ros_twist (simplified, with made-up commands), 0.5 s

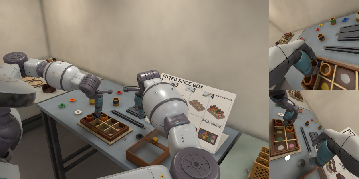R 744 174 944, 0 0 -100, 45 89 1, 52, tips 21 22 154, 34 94 155, 9 94 155. L 613 421 860, -1 3 -100, -45 -89 -2, 34, tips 22 -28 153, 30 -80 155, 6 -83 154. Base. Camera 238 -608 1511, 47 77 -43, 86 -51 1

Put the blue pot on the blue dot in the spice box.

right_twist: {linear: {x: 0.000, y: 0.000, z: 0.000}, angular: {x: 0.00, y: 0.00, z: 0.00}}
right_gripper: {position: 0.052}
right_thumb: {thumb_x: 0.000, thumb_y: 0.000, thumb_z: 0.000}
right_index: {index_x: 0.000, index_y: 0.000, index_z: 0.000}
right_middle: {middle_x: 0.000, middle_y: 0.000, middle_z: 0.000}
left_twist: {linear: {x: 0.000, y: 0.000, z: 0.000}, angular: {x: 0.00, y: 0.00, z: 0.02}}
left_gripper: {position: 0.039}
left_thumb: {thumb_x: -0.003, thumb_y: 0.018, thumb_z: 0.002}
left_index: {index_x: 0.001, index_y: -0.016, index_z: 0.002}
left_middle: {middle_x: -0.001, middle_y: -0.012, middle_z: 0.001}
cmd_vel: {linear: {x: 0.000, y: 0.000}, angular: {z: 0.000}}
